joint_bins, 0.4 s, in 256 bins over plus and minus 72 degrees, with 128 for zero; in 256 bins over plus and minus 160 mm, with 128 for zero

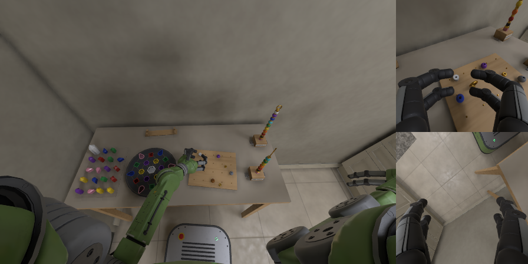R joints 63 5 80 23 128 137 6, 300 -634 219, 0 0 -100, 51 86 0, 126, tips 18 -74 147, 18 74 147, -18 74 147, -18 -74 147. L joints -17 -47 52 79 35 -33 68, 479 20 79, 72 -44 -53, -52 -86 1, 27, tips 18 22 131, 18 -22 130, -18 -21 131, -18 22 131. Torso joints 775. Base. Camera 104 2 812, 58 4 -81, 6 -100 0

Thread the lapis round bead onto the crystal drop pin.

128 128 128 128 128 128 128 255 128 128 128 128 128 128 128 128 128 128 128 128 128 129 127 127 129 129 126 56 128 128 128 128 128 128 128 128 128 128 128 128 128 128 128 128
